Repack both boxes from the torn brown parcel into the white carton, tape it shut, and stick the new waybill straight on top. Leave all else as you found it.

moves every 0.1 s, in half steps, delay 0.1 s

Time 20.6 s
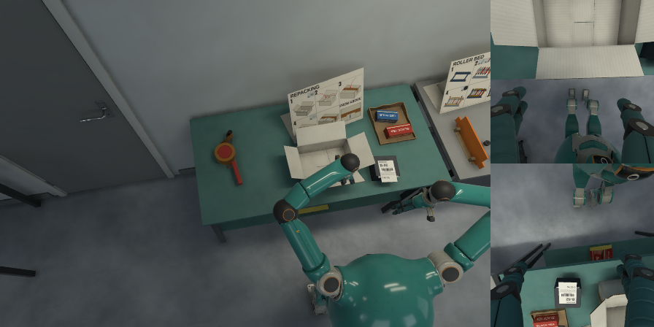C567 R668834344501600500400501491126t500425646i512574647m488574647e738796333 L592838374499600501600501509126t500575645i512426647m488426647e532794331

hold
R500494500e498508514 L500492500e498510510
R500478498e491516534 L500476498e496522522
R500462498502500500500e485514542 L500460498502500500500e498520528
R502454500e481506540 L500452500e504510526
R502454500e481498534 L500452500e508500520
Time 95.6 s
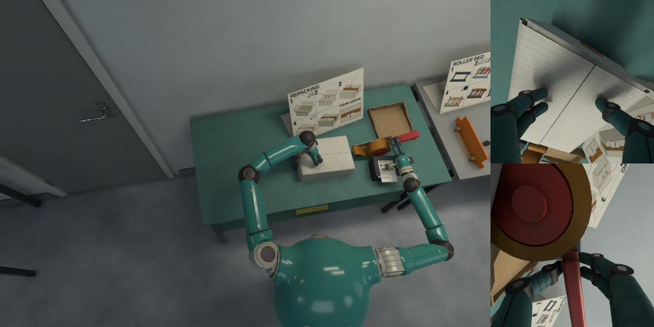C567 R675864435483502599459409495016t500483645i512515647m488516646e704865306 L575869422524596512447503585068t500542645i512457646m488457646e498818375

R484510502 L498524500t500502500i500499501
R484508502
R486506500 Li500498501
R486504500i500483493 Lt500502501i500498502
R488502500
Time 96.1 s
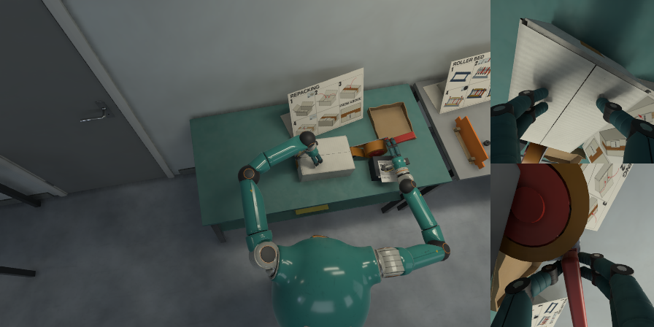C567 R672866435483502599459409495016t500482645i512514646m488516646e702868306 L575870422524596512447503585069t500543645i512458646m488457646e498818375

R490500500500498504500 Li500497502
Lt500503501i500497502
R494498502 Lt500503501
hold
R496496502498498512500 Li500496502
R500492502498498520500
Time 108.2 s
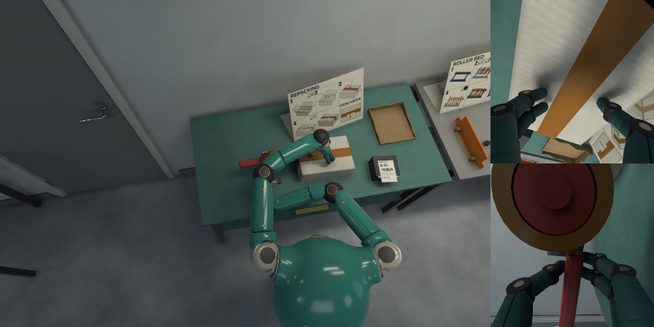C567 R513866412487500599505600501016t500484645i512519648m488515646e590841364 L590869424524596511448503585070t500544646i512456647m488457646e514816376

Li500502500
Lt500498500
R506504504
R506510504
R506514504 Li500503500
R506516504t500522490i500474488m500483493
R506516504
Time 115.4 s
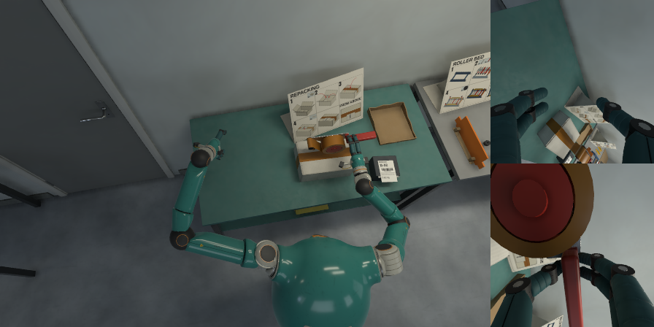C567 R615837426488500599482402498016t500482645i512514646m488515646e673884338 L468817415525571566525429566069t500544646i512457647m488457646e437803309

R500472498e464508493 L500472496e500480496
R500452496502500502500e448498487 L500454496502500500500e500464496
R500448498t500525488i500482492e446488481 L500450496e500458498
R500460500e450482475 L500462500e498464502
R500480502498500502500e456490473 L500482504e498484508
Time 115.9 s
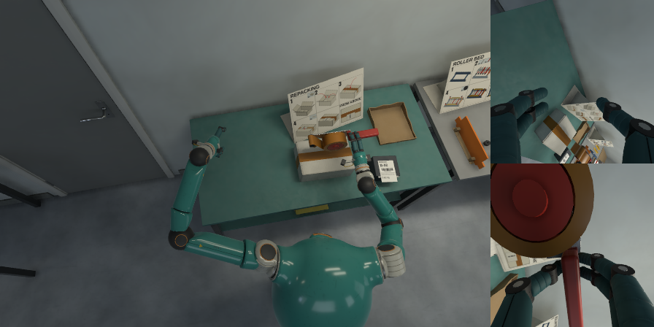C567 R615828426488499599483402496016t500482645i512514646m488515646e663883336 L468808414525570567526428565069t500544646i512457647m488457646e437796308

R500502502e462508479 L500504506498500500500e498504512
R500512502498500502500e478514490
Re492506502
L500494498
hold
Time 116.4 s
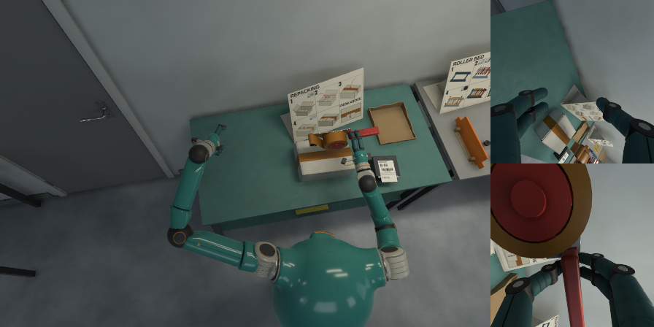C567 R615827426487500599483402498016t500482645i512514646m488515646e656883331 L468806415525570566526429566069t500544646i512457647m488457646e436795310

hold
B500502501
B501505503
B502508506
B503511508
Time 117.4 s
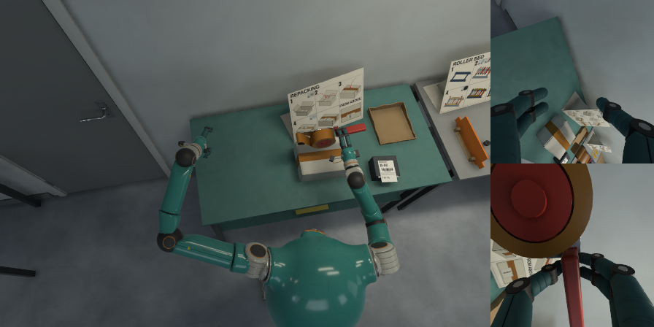C567 R599827430483500599483402497016t500482645i512514646m488515646e644883338 L453806412522570567523429567069t500544646i512457647m488457646e426795306

B506528520
B506530522
B507532523
B508533525
B508535526
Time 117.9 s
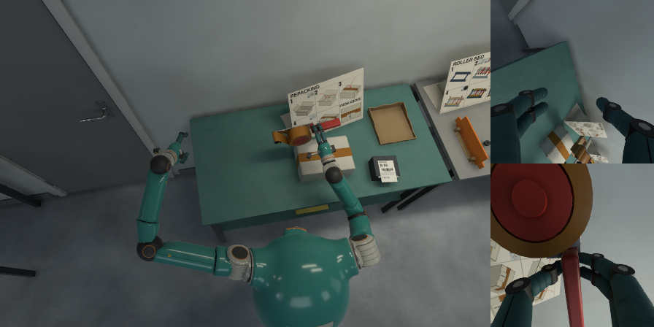C567 R571827435475500597483402495016t500482645i512514646m488515646e624883346 L427806406517570569517429568069t500544646i512457647m488457646e408795297

B508536527
B508537527
B508538528
B508539528
B508540529
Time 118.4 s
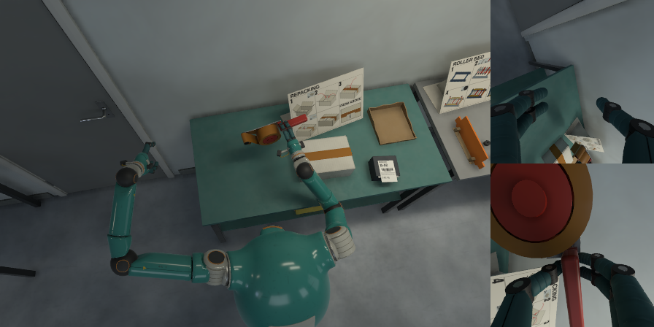C567 R534827438465500594484402494016t500482645i512514646m488515646e596883356 L394806394510570570510429570069t500544646i512457647m488457646e386795285

B509540529
B509539529
R500498500 B508538528
B508537527
B508536526
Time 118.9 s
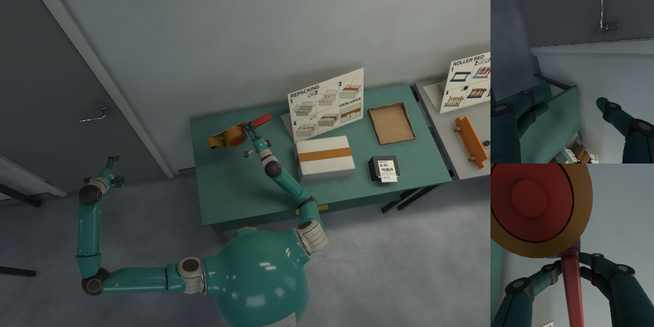C567 R494827438455500589484402492016t500482645i512514646m488515646e565883362 L360807379502570571502429570069t500544646i512457647m488457646e365795268

B508535526
B507534525
B507533524
Rt500526487i500484494 B507530522
B506528520
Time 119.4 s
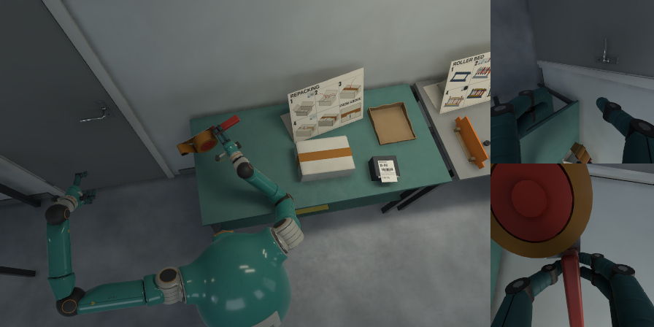C567 R460827433447500585485402491016t500482645i512514646m488515646e537883365 L332806361495570571495429570069t500544646i512457647m488457646e347795252

B506525519
B505523517
B505520515
B504518513
B503515511
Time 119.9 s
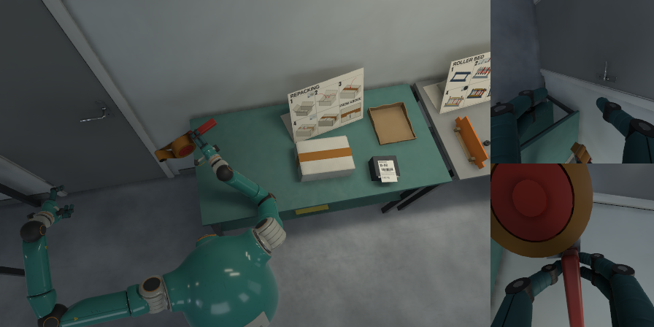C567 R435827428441500581486402490016t500482645i512515646m488515646e517883366 L312806347490570570491429570069t500544646i512457647m488457646e335795240

B503511508
B502508506
B501505504
hold
hold
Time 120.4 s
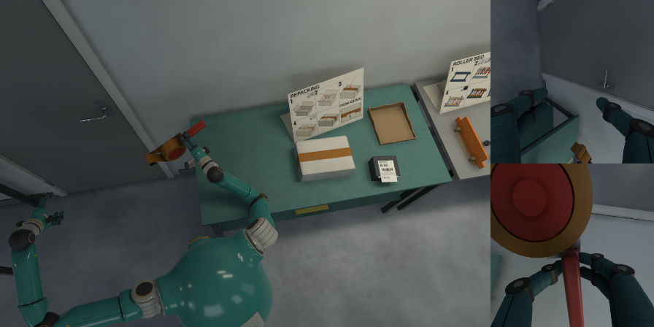C567 R425827426439500579486402489016t500482645i512515646m488515646e509883365 L305806341488570570488429569069t500544646i512457647m488457646e331795234

hold
hold
hold
R526498512
R558498527
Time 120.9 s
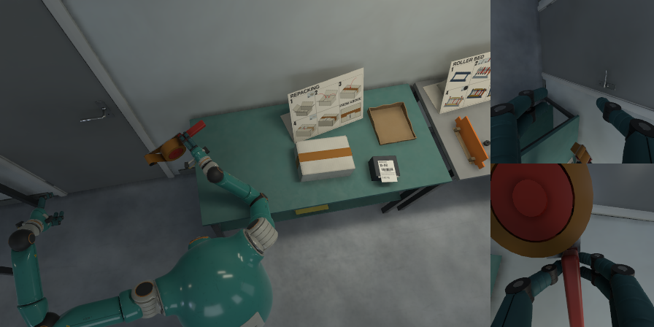C567 R425827426439500579486402489016t500482645i512515646m488515646e509883365 L305806341488570570488429569069t500544646i512457647m488457646e331795234

R581498537
R591496543
R595496545
R595496545
R595498545
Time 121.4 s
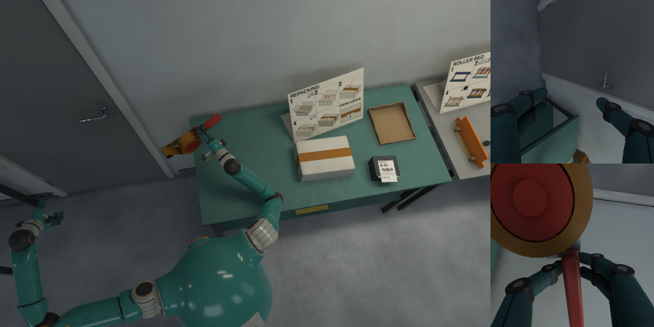C567 R446827436438500579486402489016t500482645i512515646m488515646e529879366 L305806341488570570488429569069t500544646i512457647m488457646e331795234

R595498547
R595496547
R595496545
R595498545
R593506545
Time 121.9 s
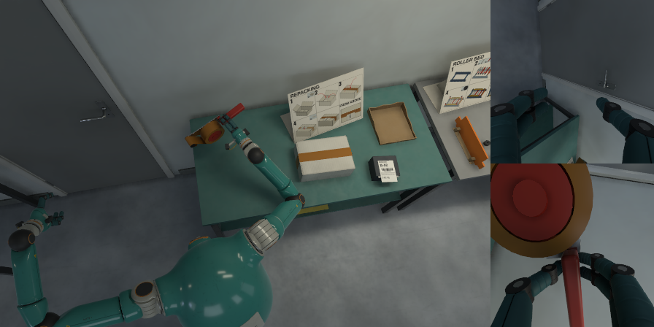C567 R472827449438500579486402490016t500482645i512515646m488515646e554869362 L305806341488570570488429569069t500544646i512457647m488457646e331795234

R587524543498500506500
R575546539496500508500
R554572527494500510500
R530592516492498512500
R512602508490498512500
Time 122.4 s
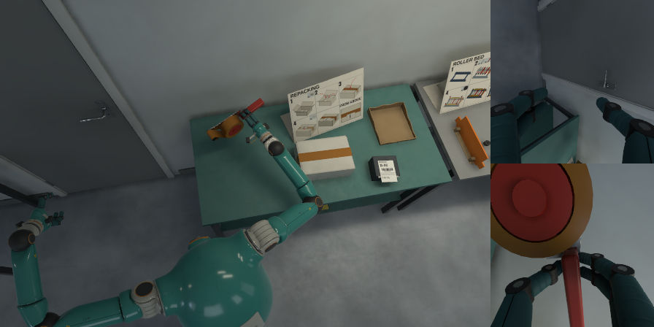C567 R494837460438500578490401492016t500482645i512515646m488515646e570858354 L305806341488570570488429569069t500544646i512457647m488457646e331795234

R504600504490498512500t500526486i500485495
R500598500492498510500
R502590502494498508500
R498578504494496504500
R492560506492492498500
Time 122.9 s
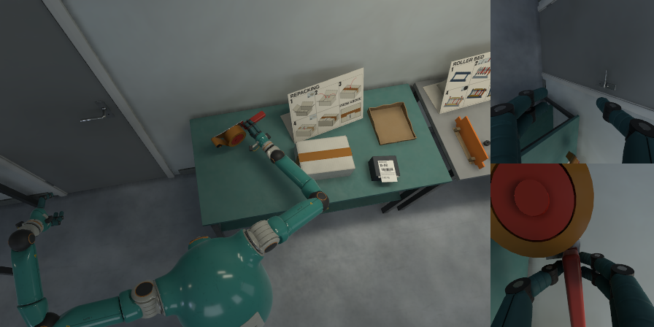C567 R495865460436500577499400499016t500483645i512515647m488516646e574848356 L305806341488570570488429569069t500544646i512457647m488457646e331795234

R482538512484484490500t500525487i500483493m500481492
R478520520478476482500
R478508522478474478500e465404567
R478508520476474478500e459428557
R472508516476474476500e455444551
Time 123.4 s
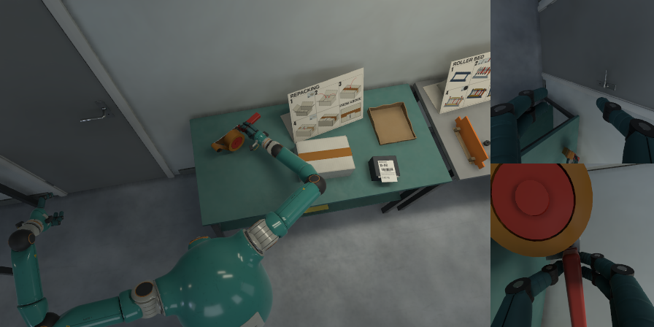C567 R491876464425518564485402511016t500483645i512515647m488516646e568830370 L305806341488570570488429570069t500544646i512457647m488457646e331795234

R468506515478472474500e451456545
R464504511480472474500e447470545
R462504509482472472500
R458504505484472470500
R456502503484474470500
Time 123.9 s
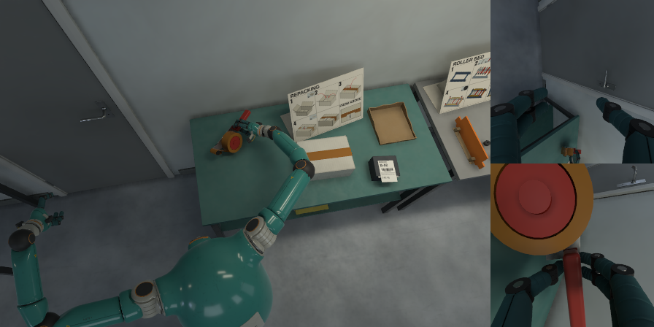C567 R482880467421548538457412520016t500483645i512516647m488516646e554820383 L305806341488571570488429570069t500544646i512457647m488457646e331795234

R456506499486474470500
R456506495491472468500
R454506491493472468500
R456506489494474470500
R472504492496484480500
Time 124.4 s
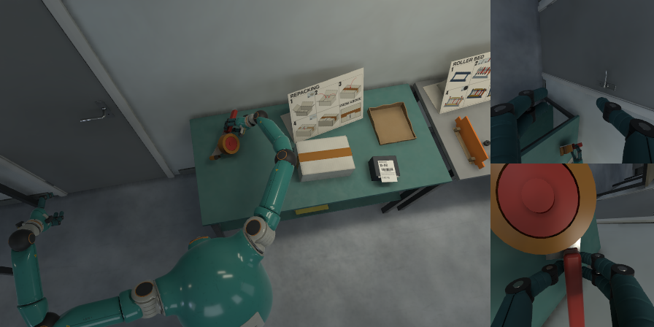C567 R471882466433573512428431513016t500483645i512516647m488516646e535816392 L305806341488571570488429570069t500544646i512457647m488457646e331795234

R490500498498494492500
hold
hold
hold
hold
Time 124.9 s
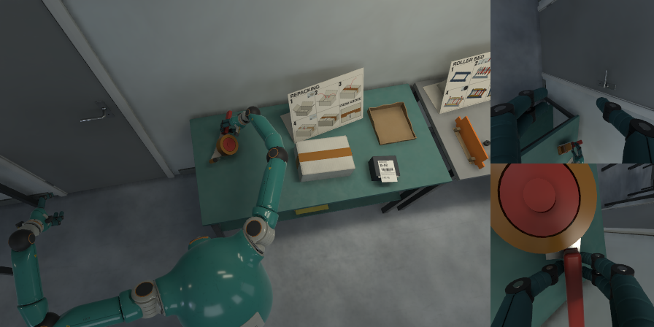C567 R467883465439579506421439508016t500483645i512516647m488516646e529815394 L305806341488570570488429569069t500544646i512457647m488457646e331795234

R482504492498488486500
R464508481498476472500
R454512475499470466500i500481492
R458514475501472466500
R462514471502472468500
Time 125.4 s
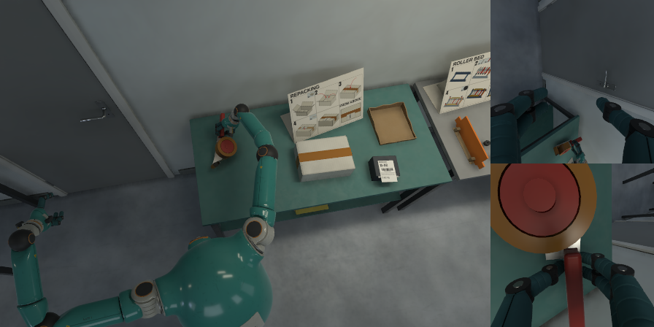C567 R461886461456590497411456493016t500483644i512516647m488516646e518814397 L305806341488570570488429570069t500544646i512457647m488457646e331795234

R464514469504472468500
R467518467506472468500
R467518463508472468500
R471520462511470466500
R473520460512468468500
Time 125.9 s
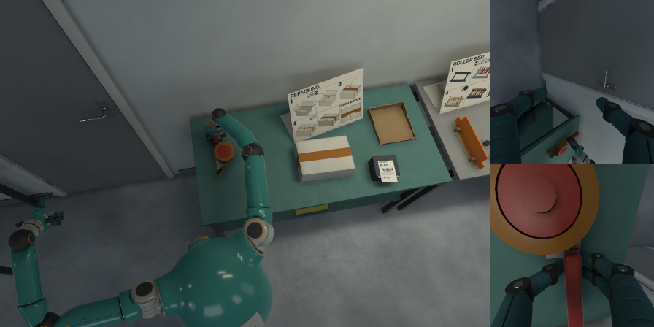C567 R452891453486599495407485466016t500483644i512516647m488516646e503811397 L305806341488570570488429570069t500544646i512457647m488457646e331795234

R473514460510454478500
R471506458506438490500
R475500456504428496500e500478498
R479498452502424500500e508476498
R487498450502424500500
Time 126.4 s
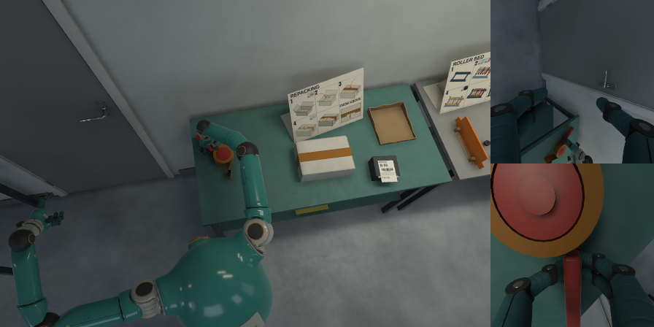C567 R445893441500600500437500423016t500483644i512516647m488516646e497807396 L305806341488570570488429570069t500544646i512457647m488457646e331795234

R493498448502422500500
R501500446502422500500
R507498448502424502500
R517498450502424502500
R525498452502424500500
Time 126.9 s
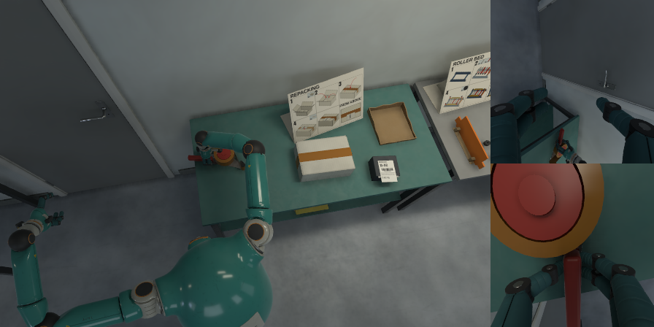C567 R445893427500600500504500400016t500483645i512516647m488516646e504802396 L305806341488570570488429569069t500544646i512457647m488457646e331795234

R531498456502424500500
R535498461500422500500e542484495
R541500467500422500500
R546500473500424502500
R550500481500424502500
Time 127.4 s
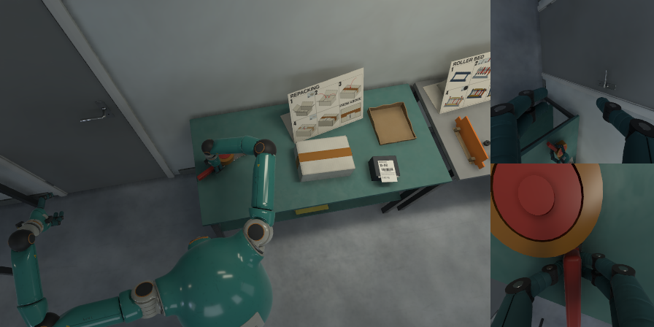C567 R455893416501600500570499429016t500483645i512516647m488516646e515799395 L305806341488570570488429569069t500544646i512457647m488457646e331795234

R552500487502422500500
R554498495502422500500
R552498503500424502500e548496487
R548500509498430502500e542496487
R542500513500438500500e534498489
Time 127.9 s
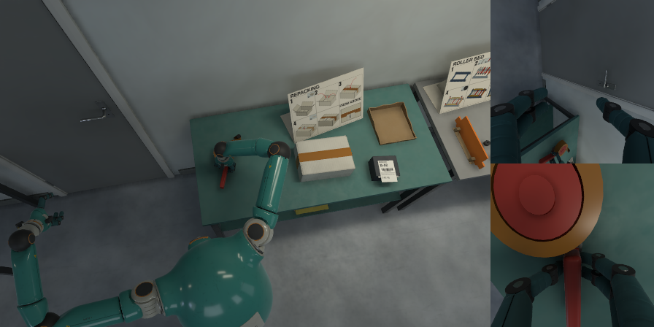C567 R469894414500600500600500492016t500483645i512516647m488516646e529798392 L305806341488570570488429569069t500544646i512457647m488457646e331795234

R532498514500450502500
R524500512500460502500
R514498510500474502500
R508498506498484500500
R504498502498492500500
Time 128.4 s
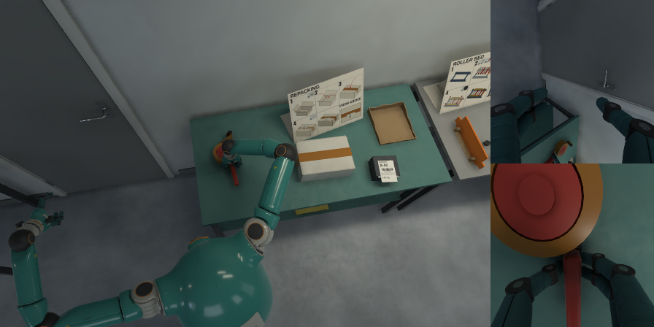C567 R476894417500600500596500529016t500483645i512516647m488516646e536798390 L305806341488570570488429569069t500544646i512457647m488457646e331795234

hold
hold
R500500500500500500500t500513495i500490497m500491497
Rt500501500i500499500m500499500
Rt500499500i500501500m500501500
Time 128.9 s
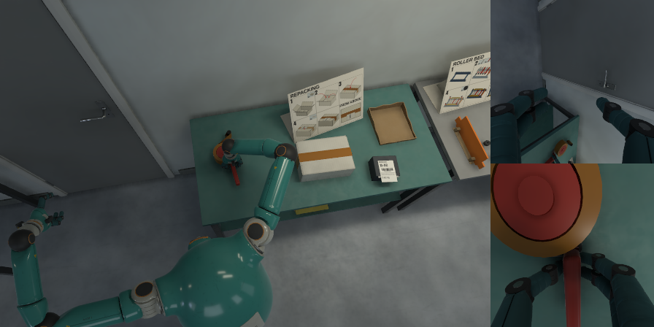C567 R476894417501600500595499532017t500482645i512516647m488516646e536799390 L305806341488570570488429569069t500544646i512457647m488457646e331795234

Rt500498499i500503500m500503500
Rt500497499i500504500m500504500
Rt500492500i500509500m500508500
Rt500488500i500512500m500512500
hold
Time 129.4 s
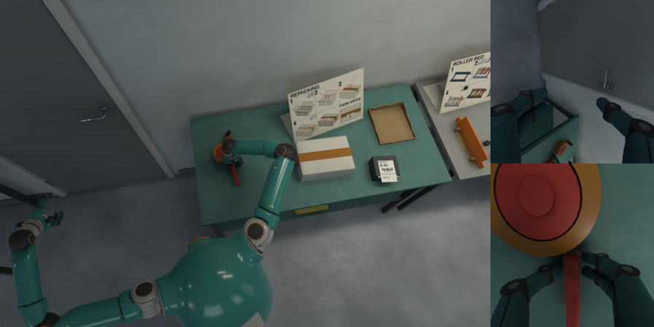C567 R476893417500600500595500532030t500476645i512523647m488522646e536799390 L305806341488570570488429569069t500544646i512457647m488457646e331795234

Rt500495500
hold
hold
hold
R500474500
R500446498500502500500t500499500
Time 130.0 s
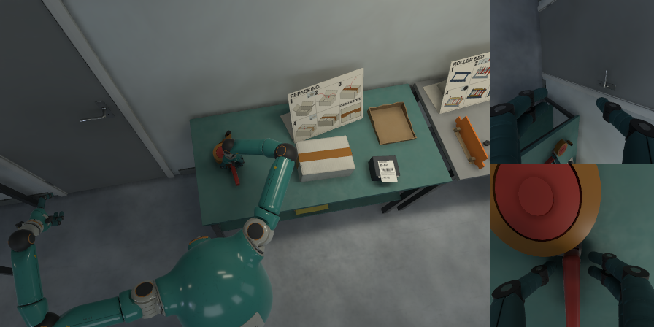C567 R476893417500600500595500532045t500469645i512531647m488531646e536799390 L305806341488570570488429569069t500544646i512457647m488457646e331795234

R502430494500514500500
R506432490500532500500
R506442488500548500500
R508452484498562500500e514474484
R512456482498576500500
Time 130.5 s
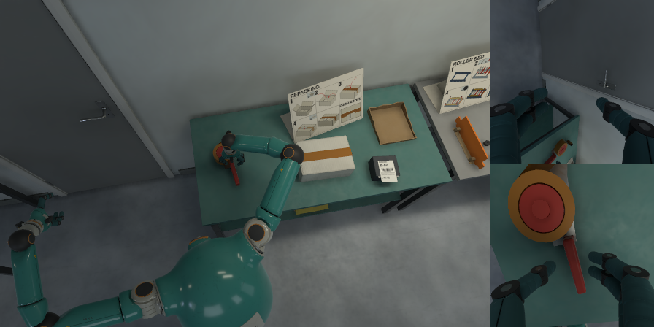C567 R477876415500600501600500504046t500468645i512531647m488531646e541793386 L305806341488570570488429569069t500544646i512457647m488457646e331795234

R512456480498584500500
R514458478498588500500
R512456476498590500500
R512458476498592500500
R512458478500592500500
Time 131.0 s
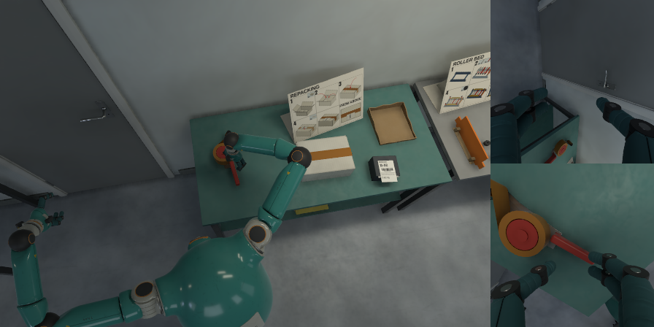C567 R481864409500600500571500430046t500468645i512531647m488531646e548788381 L305806341488570570488429569069t500544646i512457647m488457646e331795234

R512462478498586500500e516486482
R512464480498582500500
R510468482498572498500
R508472486498560500500
R506478488498548500500
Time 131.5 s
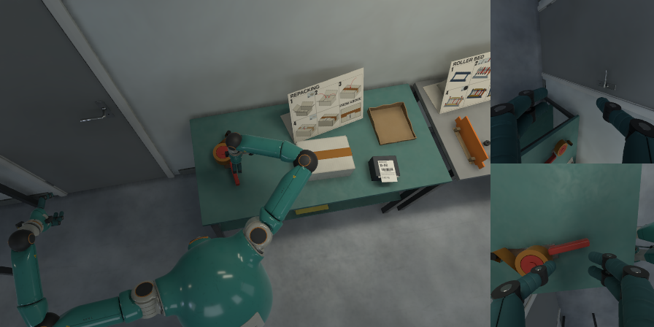C567 R484854404500600500504500400046t500468645i512531647m488531646e553786376 L305806341488570570488429569069t500544646i512457647m488457646e331795234

R506484490500536500500
R504490494500524500500
R502494496500516500500
hold
hold
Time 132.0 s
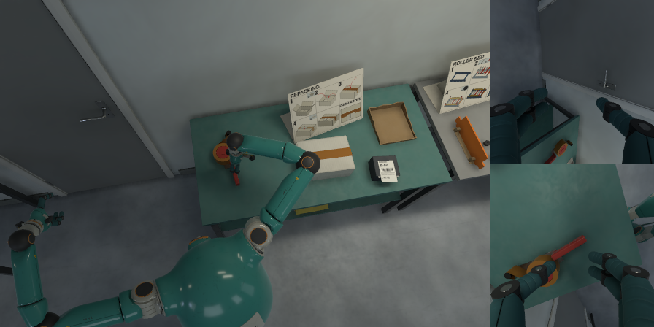C567 R485851402500600500477500403046t500468645i512531647m488531646e555785375 L305806341488570570488429569069t500544646i512457647m488457646e331795234

hold
B500499499
B499497496
B499493492
B498489488
R502500502 B497486485
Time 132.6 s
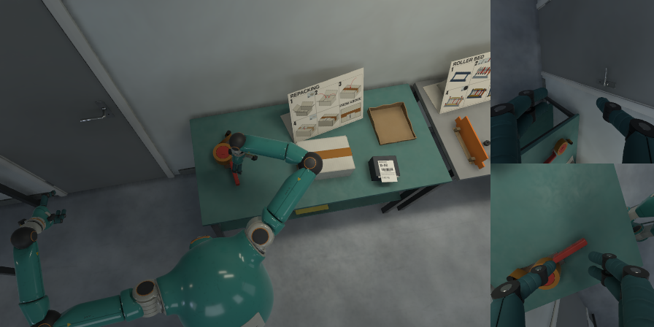C567 R489850402500600501476500403046t500468645i512531647m488531646e557785374 L308806344489570570490429570069t500544646i512457647m488457646e332795236

B497483481
B497480477
B496477473
B495474471
B494471468
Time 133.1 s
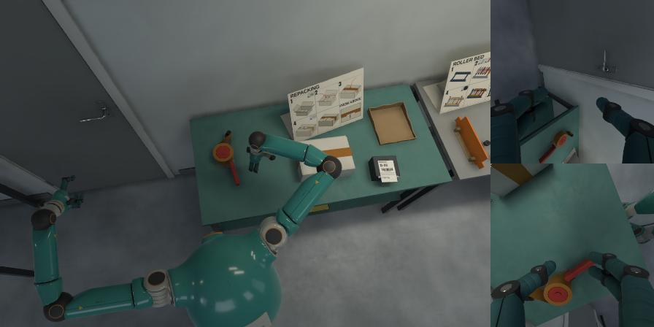C567 R510850404500600500468500405046t500468645i512531647m488531646e575785370 L325807361495570571496429570069t500544646i512457647m488457646e339795250

B493469465
B493468462
B493466461
B493464460
B493463458
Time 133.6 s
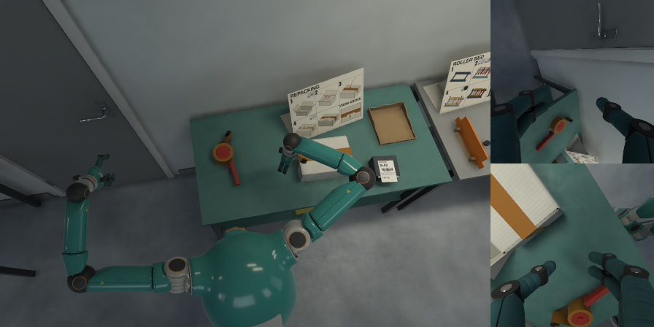C567 R546850401500600501455500411046t500468645i512531647m488531646e604785359 L356806385505570571505429570069t500544646i512457647m488457646e354795272

B492463457
B492462456
B492462456
B492462457
B492462457
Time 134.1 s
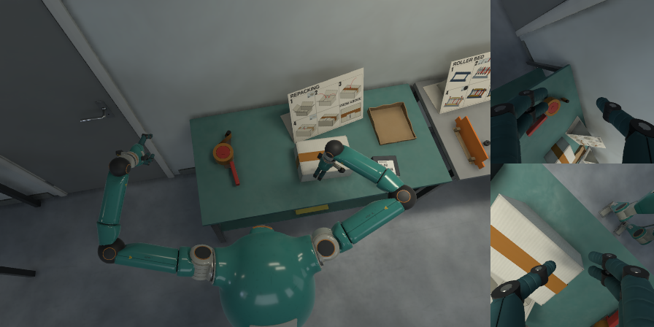C567 R586850391500600501441500420046t500468645i512531647m488531646e636785341 L397806407517571569517429568069t500544646i512457647m488457646e376795297

B492463458
B493465459
B493466461
B494468463
B494470466
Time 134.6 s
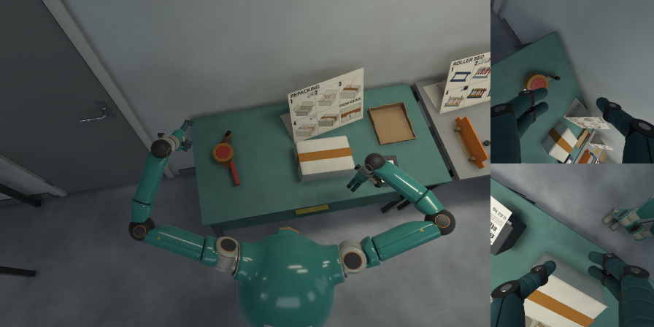C567 R623851377500600501429500430046t500468645i512531647m488531646e665785318 L438806422527571565528429565069t500544646i512457647m488457646e400795316

B494472469
B495475471
B496478474
B497481478
B497484482
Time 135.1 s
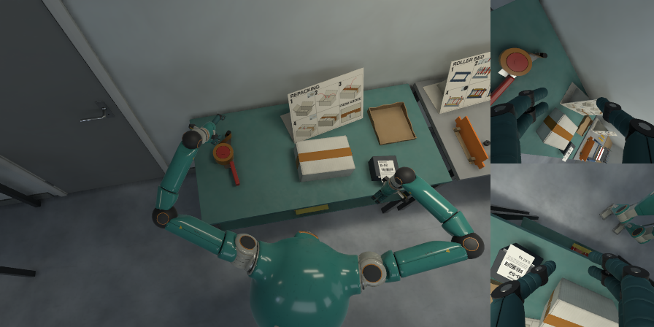C567 R647851362500600501421500438046t500468645i512531647m488531646e683785299 L469806428534570562535429561069t500544646i512457647m488457646e420795328

B498487485
B498490489
B499494493
hold
hold
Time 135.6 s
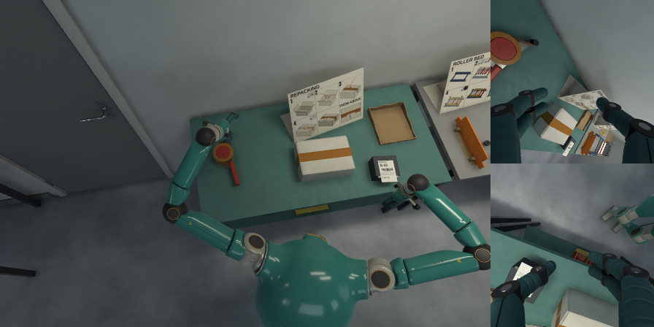C567 R657851356500600501419500442046t500468645i512531647m488531646e690785290 L481806429537570561537429560069t500544646i512457647m488457646e429795332

hold
hold
hold
hold
R500500500
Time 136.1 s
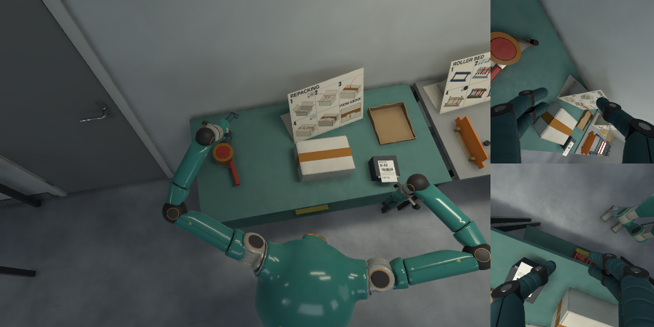C567 R656850356500600501419500442046t500468645i512531647m488531646e690785290 L480806430537570561537429560069t500544646i512457647m488457646e429795332

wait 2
R502502502500504508500t500502500i500496499m500497500 L504504498500502504500t500497500i500503500m500504500
R504504504500510516500t500504500i500494499m500495500 L508510496500506506500t500488500i500512500m500512500
R508506506498518524500i500495500 L514514494500510510500i500512500m500512500
R510506510498522532500t500504500i500496500m500495500 L516518492502514514500t500488500i500512500m500512500
R512510510497526538500t500504500i500496500m500496500 L520522490502516516500t500488500i500512500m500512500
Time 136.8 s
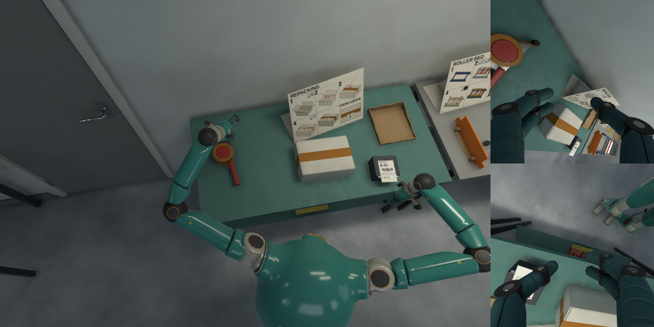C567 R657851357486599500414488450038t500471645i512526646m488526646e691787288 L483809428536573559545431557049t500534646i512467647m488467646e430795333

R512510510499528540500t500504500i500497500 L524526488502518518500t500488500i500512500m500512500
R512510510497528542500t500502500 L526528488502520522500t500496499i500503500m500502500
R512512510497528542500t500507499i500494499m500494499 L526530488502522522500t500488496i500509498m500509498
R512512510497528540500t500501500i500499500m500499500 L528530488502522522500t500498500i500502500m500501500
R512512510499528540500t500505499i500496499m500496499 L528530486502522522500t500491498i500508498m500508498
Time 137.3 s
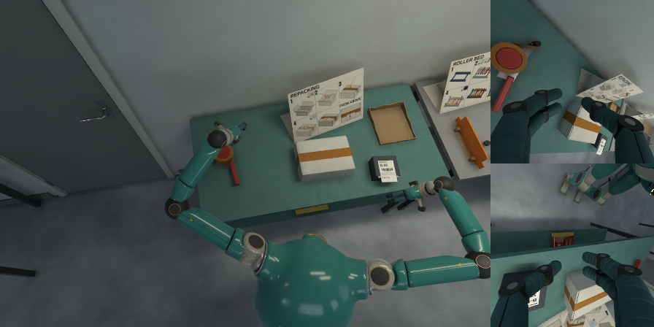C567 R659854360451587506415454474026t500477645i512521646m488521646e693791283 L489816425532578553567441546022t500519644i512479646m488480646e431798336

R512512510499528540500t500498501i500502501m500502501 L526530486502522522500t500502502i500501501m500500501
R512514510499530540500 L528532486502520522500t500497499i500504499m500503499
R510514510499532538500m500503501 L528530488502520522500t500504501i500498501m500498501
R510514510499532536500 L528530488500522522500t500503501m500499501
R510514510501534536500i500501500 L528530486500522522500
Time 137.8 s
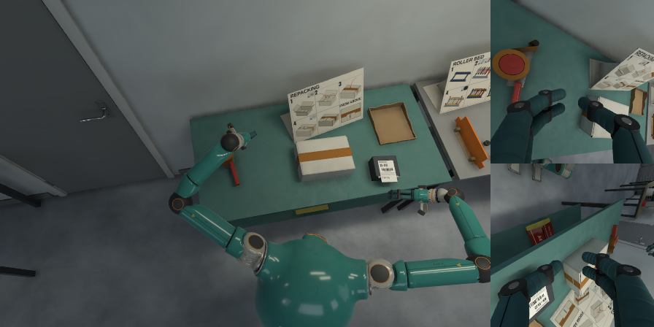C567 R661857363427564523434425497029t500476645i512522647m488522647e694794280 L497825422525584549585457530018t500518644i512482646m488482646e433801342

R510514510501536536500 L526532486502520522500
R510514508501538534500 L528532486502522522500
R510514510502538530500 L528530488502522522500
R510516512502540528500 L528530488502520522500
R510516512502544524500 L528532486502520522500
